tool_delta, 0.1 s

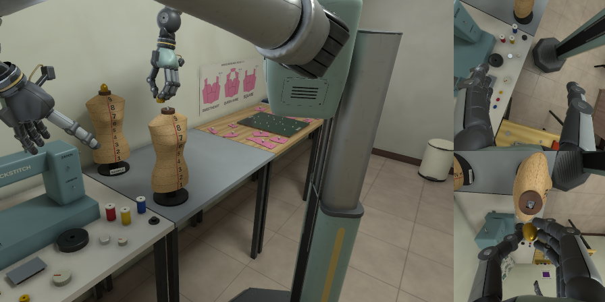R -210 253 1006, -11 97 -22, 89 0 -45, 22, tips 0 -19 146, 23 14 146, 0 20 148, -23 14 146. L -333 262 593, 26 87 42, 94 -14 -31, 126, tips 0 76 145, 23 -74 147, 0 -74 147, -23 -74 146. Base. Camera 674, 2 41 91, 100 -5 0

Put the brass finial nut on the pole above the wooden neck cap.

R507505494499501497485t500504499i500500500m500492498r500501500 L499500500t500499500i500499499r500500500 B500500500
